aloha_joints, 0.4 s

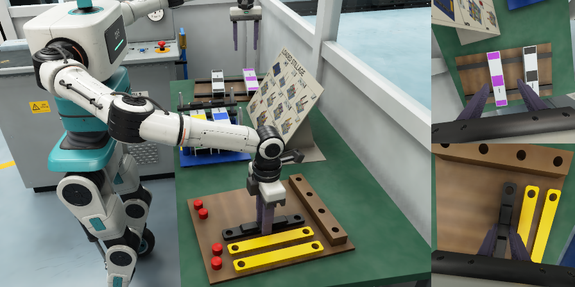R joints 82 45 -101 56 -85 73 -5, 568 -410 844, 0 0 -100, 27 -96 0, 29. L joints 99 50 -91 55 92 -97 -82, 561 460 1037, 0 0 -100, -100 -5 0, 72. Torso joints 399. Base. Camera 483 -1081 1539, -4 84 -55, 100 2 -4
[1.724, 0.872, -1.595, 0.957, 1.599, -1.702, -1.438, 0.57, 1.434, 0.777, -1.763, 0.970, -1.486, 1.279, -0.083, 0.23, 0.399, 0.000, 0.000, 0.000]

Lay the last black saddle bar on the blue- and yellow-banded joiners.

[1.724, 0.872, -1.595, 0.957, 1.599, -1.702, -1.438, 0.57, 1.506, 0.809, -1.750, 1.024, -1.489, 1.354, -0.063, 0.00, 0.399, 0.000, 0.000, 0.000]
